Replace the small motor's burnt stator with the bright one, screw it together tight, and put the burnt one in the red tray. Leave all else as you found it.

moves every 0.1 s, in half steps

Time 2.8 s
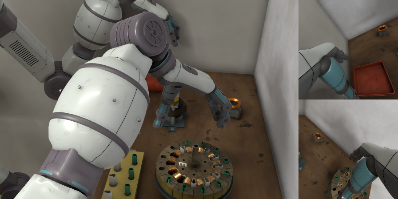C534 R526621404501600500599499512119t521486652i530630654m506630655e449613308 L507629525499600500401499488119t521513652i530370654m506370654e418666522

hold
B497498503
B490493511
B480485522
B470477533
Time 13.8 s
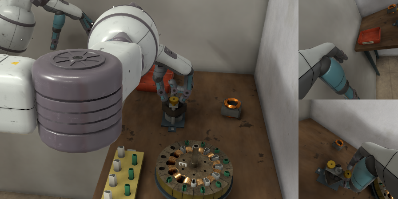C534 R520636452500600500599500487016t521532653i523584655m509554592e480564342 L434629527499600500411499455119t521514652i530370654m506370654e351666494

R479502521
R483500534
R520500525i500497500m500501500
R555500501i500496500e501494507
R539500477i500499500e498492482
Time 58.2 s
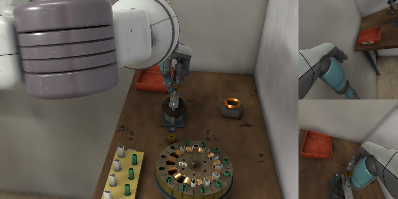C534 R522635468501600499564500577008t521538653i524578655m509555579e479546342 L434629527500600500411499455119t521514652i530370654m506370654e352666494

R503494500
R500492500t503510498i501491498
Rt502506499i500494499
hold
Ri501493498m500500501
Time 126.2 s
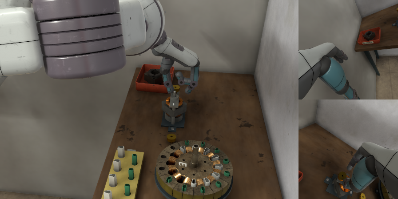C534 R525636464500600500599500487018t518531653i523583654m509554593e480548359 L434629527500600500411499455119t521514652i530370654m506370654e351666493

R509502545t503502500
R509500540t504504500
R471500527t504505500
R444500509t502504500e499490507
R469498481t500501500e500486483
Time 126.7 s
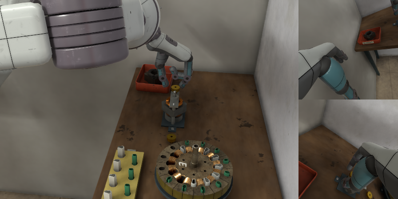C534 R520637473500600500599500487016t523533653i523583655m509554593e479548366 L435630527499600500411499455119t521514652i530370654m506370654e351666493

R507496465t499499500
R519500472t499499500
R515502487
hold
hold
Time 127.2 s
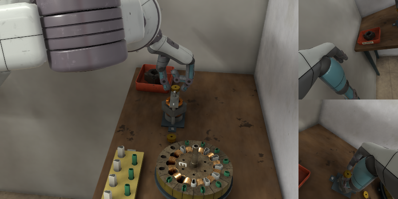C534 R523636468500600500599500487016t522532653i523584655m509554593e479547362 L434629527499600500411499455119t521514652i530370654m506370654e351666493

hold
hold
R494500500
R486500497
R473500485
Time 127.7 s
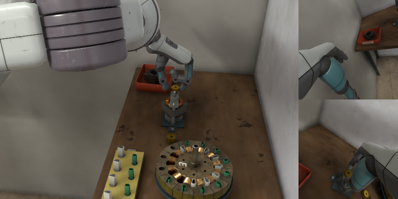C534 R521636468500600500599500487017t522532653i523584655m509554593e479547362 L434630527499600500411499455119t521514652i530370654m506370654e351666493

R474500472
R514500472
R555500484i501494499
R544500509
R507502535i500499500
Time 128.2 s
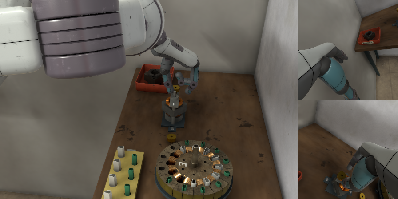C534 R526636463500600500599500487017t520531653i523583654m509554593e480548358 L434629527500600500411499455119t521514652i530370654m506370654e351666493

R502500547i500501500
R515500545
R485500533t504506499
R445500516t502506499
R456498488t501502499
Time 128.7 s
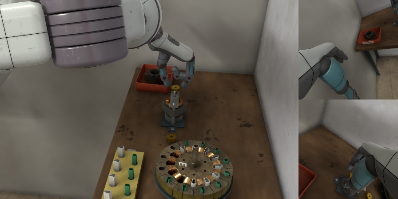C534 R521637473500600500599500487016t522533653i523584654m509554593e479548366 L435630527499600500411499455119t521514652i530370654m506370654e351666493

R491498463t499500500
R498500453t499499500
R485502455i499496500
R515500467e500492475
R554500485i500494499
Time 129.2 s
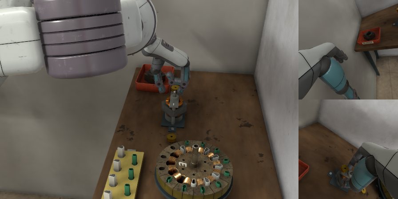C534 R520636463500600500599500487017t522533653i523585655m509554593e480547357 L434629526499600500411499455119t521514652i530370654m506370654e351666493

R544500512
R507504535i500499500
R503502545i500501500
R516500544t504503500
R485500533t504505500i500501500
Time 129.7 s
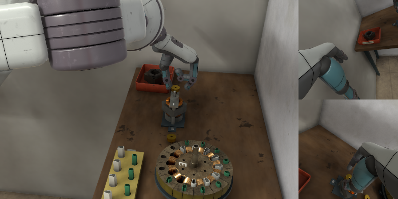C534 R526636470500600500599500487020t521528653i523583654m509554593e479548365 L434629527499600500411499455119t521514652i530370654m506370654e351666493

R445500516
R455500486t501502500
R491496463t499500500
R498498453
R485502455
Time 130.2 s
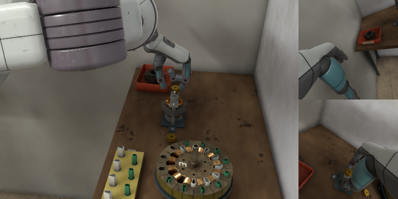C534 R520636468501600500599499488018t522533653i523589655m509554593e480547361 L434630527499600499411499455119t521514652i530370654m506370654e351666493

R515502467i499494499
R552500484i500493499
R544500512i500497500
R505502532i500500501e499496535
R482500530i500501500
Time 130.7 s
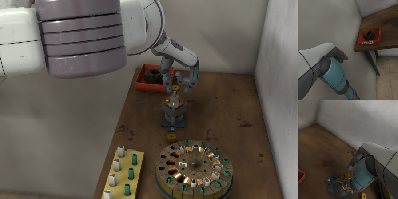C534 R525637465500600500599500487018t518530653i523583655m509554593e480548360 L434629527499600500411499455119t521514652i530370654m506370654e351666493

R482496516t504502500
hold
R497500500
hold
hold
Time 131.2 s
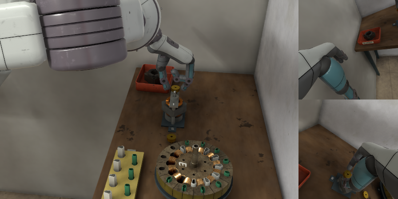C534 R522636468500600500599500487017t522532653i523584655m509554593e479547362 L434629527499600500411499455119t521514652i530370654m506370654e351666493

R499500501500470500500
R500500500500440500500
R500500494500426500500
R500500494501430501500
R499500499501454501500
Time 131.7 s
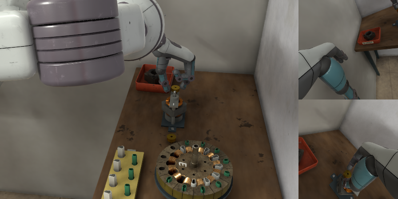C534 R522636467500600499595500532017t522532653i523584655m509554593e479547350 L434629527500600500411499455119t521514652i530370654m506370654e351666493

R501500501501480501500
hold
Rt500502500i500499500
Rt499505500i500496500
hold
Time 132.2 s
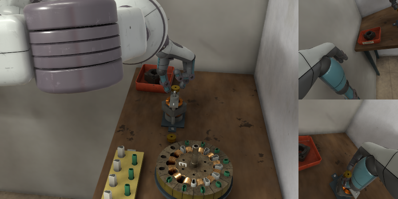C534 R522636468500600500592500540014t522534653i523583655m509554593e479547348 L434630527499600500411499455119t521514652i530370654m506370654e351666493

Rt500505500i501496500
Rt500505500i500496500
Rt500500499i500496500
Rt501506499i501495499m500500499
R500500500t502518495i503484495m500500496
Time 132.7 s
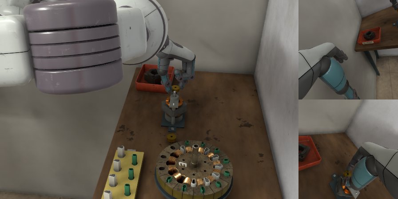C534 R522636468500600500592500540009t521537653i524578655m509554593e479547348 L434629527499600500411499455119t521514652i530370654m506370654e351666493

Rt504530490i505474490
Rt504532488i505471488m500500496
R500500500500504500500t504533487i505470487m500500496
R499500501500528500500t504532488m500500496
R500500500500552500500m500500496e502496547
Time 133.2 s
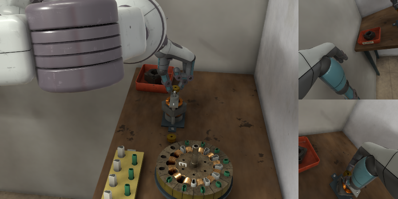C534 R522636468500600500594500533006t521539653i524577654m509555587e479548349 L434629527499600500411499455119t521514652i530370654m506370654e351666493

R500498500499566499500m500500496
R500498500499570499500
R500498500499570499500i505470488m500500496
R500498500499568499500
R500498500497568500500t508532488m500501497
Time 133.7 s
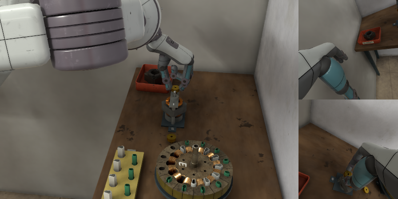C534 R522636468500600501595501469006t518539653i524577654m509555581e479549365 L434630527499600500411499455119t521514652i530370654m506370654e351666493

R499498499497564500500
R499498499497542500500
hold
R499498499
hold
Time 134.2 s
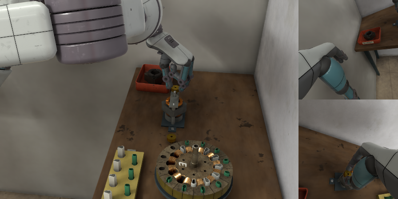C534 R522636468500600500584500446006t518540653i525577655m509556579e479551374 L434630527499600500411499455119t521514652i530370654m506370654e351666493

R499498499500500500500t510532488m500500499
hold
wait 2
Rt509528490i504474490
Rt503512497i501489497
Rt499500500i499500500
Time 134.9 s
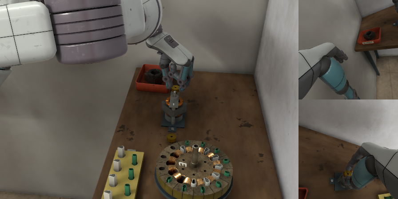C534 R522636468500600500585500447007t519539653i526578655m509556579e479551374 L434630527499600500411499455119t521514652i530370654m506370654e351666493

Rt499499500i498501500
R500500500
Rt501500500i500500499
Rt501498500i500501500
Rt501494500i499505500m500499503
Rt502493500i498506500m500500507
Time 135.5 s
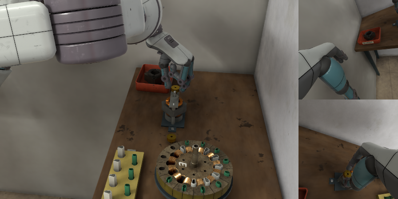C534 R522636468500600500584500446013t519535653i524581655m509555579e479551374 L434629527499600500411499455119t521514652i530370654m506370654e351666493

Rt502496500m500500507
Rt502499500i499501500m500500508
R500490500t501501500i500499500m500500504
R500478500t501500500i500499500m500500503
R499458499500496500500t501496500i500503500m500500503
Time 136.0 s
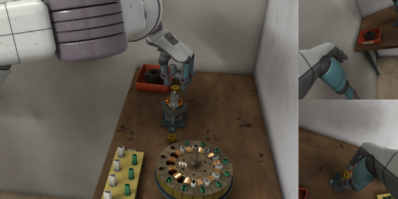C534 R522633468500600500585500447018t521531653i523585655m509555589e479550374 L434630527499600500411499455119t521514652i530370654m506370654e351666493

R499448493500492500500
R495442468500482500500m500500503
R492450436500472500500t500499500
R490468407500466500500m500500502
R488488395500466500500
